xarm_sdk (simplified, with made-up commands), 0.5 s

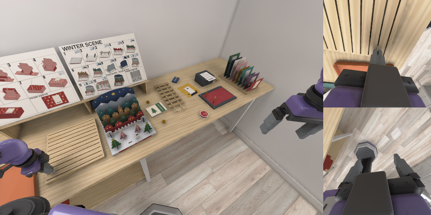R 400 -320 360, 0 0 -100, 0 -100 0, 94. L 236 563 59, 0 0 -100, -79 -62 0, 2. Base. Camera 128 13 701, 67 11 -74, 16 -99 0
right.set_servo_cartesian([400.1, -319.9, 360.3, 180.0, -0.2, -0.1])
right.set_gripper_position(850)
left.set_servo_cartesian([235.9, 562.5, 59.0, -180.0, 0.0, -52.0])
left.set_gripper_position(20)
base.move(0.0, 0.0, 0.0)

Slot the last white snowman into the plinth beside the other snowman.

right.set_servo_cartesian([400.1, -320.2, 360.3, 180.0, -0.2, -0.1])
left.set_servo_cartesian([257.8, 529.5, 146.0, -179.9, 0.0, -51.9])
left.set_gripper_position(2)
base.move(0.2, 0.1, 0.0)
